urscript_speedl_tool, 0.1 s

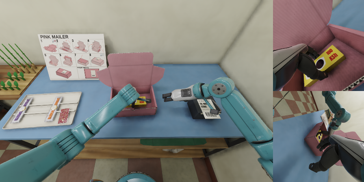R 191 471 338, -3 90 44, -100 -4 1, 60, tips 15 9 124, 22 85 125, 4 84 126. L -23 549 384, 0 100 0, 7 0 -100, 54, tips 15 -11 125, 21 -79 125, 4 -80 126. Base. Head 0 50. Camera 574, 0 76 64, 100 0 0

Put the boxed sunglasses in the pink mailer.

speedl(in_tool([0.000, 0.000, 0.000, 0.00, 0.00, 0.00]), a=5) # right
rq_move(94) # right
set_thumb([0.000, 0.000, 0.000]) # right
set_index([0.000, 0.000, 0.000]) # right
set_middle([0.000, 0.000, 0.000]) # right
speedl(in_tool([-0.002, 0.005, -0.042, 0.00, 0.00, 0.00]), a=5) # left
rq_move(108) # left
set_thumb([0.000, 0.000, 0.000]) # left
set_index([0.000, 0.000, 0.000]) # left
set_middle([0.000, 0.000, 0.000]) # left
set_base([0.000, 0.000, 0.00])
set_head([0.00, 0.00])
